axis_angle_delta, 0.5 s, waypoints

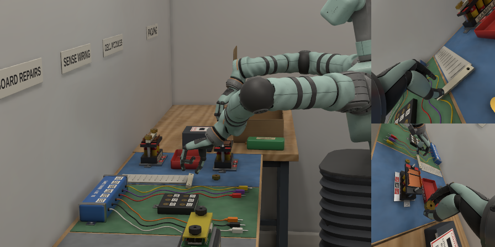R 562 -77 136, -1 0 -100, 50 87 0, 17, tips 13 25 104, 20 55 105, 5 54 105. L 554 281 54, 20 7 -98, -93 -31 -21, 17, tips 13 -18 105, 13 -59 105, 6 -37 62. Base. Camera -158 1972 588, 39 -90 -21, -92 -39 -2

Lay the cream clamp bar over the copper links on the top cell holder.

right position: 0.0 0.0 0.0; gripper: 0.2; thumb: 0.1 1.3 -0.4; index: -0.1 -0.8 -0.2; middle: 0.0 -0.5 -0.2
left position: 0.7 -0.9 -3.8; rotation: 1.00 -0.08 -0.05 0.4; gripper: 0.9; thumb: 0.0 -0.5 0.0; index: 0.0 0.4 -0.1; middle: 0.0 0.0 0.0
base: 0.0 0.0 0.0
